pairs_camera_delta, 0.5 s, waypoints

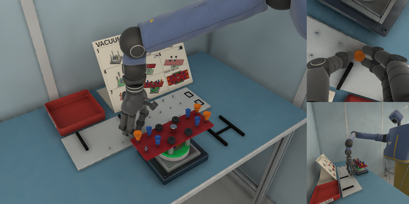R -66 105 1012, -2 81 59, -54 49 -69, 14, tips 0 -19 176, 15 18 178, -15 17 178. Base. Camera 755, 0 -78 -63

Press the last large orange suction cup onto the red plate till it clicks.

position x=+1 y=-33 z=-32 rotation rx=-0.1 ry=-0.4 rz=-0.3 grip=-14 thumb thumb_x=+0 thumb_y=+8 thumb_z=-3 index index_x=+0 index_y=-7 index_z=-3 middle middle_x=+0 middle_y=-7 middle_z=-2 | base forward=+0 left=+0 turn_left=+0.0
